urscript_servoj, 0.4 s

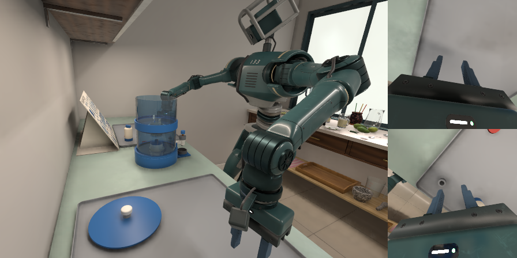R joints 68 51 -87 92 -105 76 -30, 474 -273 60, 0 0 -100, 95 -30 0, 42. L joints 90 70 -122 56 -70 64 6, 428 618 84, 1 -1 -100, 42 -91 1, 46. Torso joints 431. Base. Camera 621 858 407, -27 -92 -28, -96 26 6
servoj([1.1794, 0.8825, -1.5217, 1.5996, -1.8296, 1.3230, -0.5239]) # right
rq_move(157) # right
servoj([1.5784, 1.2172, -2.1326, 0.9727, -1.2243, 1.1152, 0.1039]) # left
rq_move(148) # left
set_torso([0.431])
set_base([0.000, 0.000, 0.0000])

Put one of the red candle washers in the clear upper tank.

servoj([1.5760, 1.2136, -2.1319, 0.9684, -1.2221, 1.1153, 0.1030]) # left
set_base([0.011, -0.062, 0.1567])
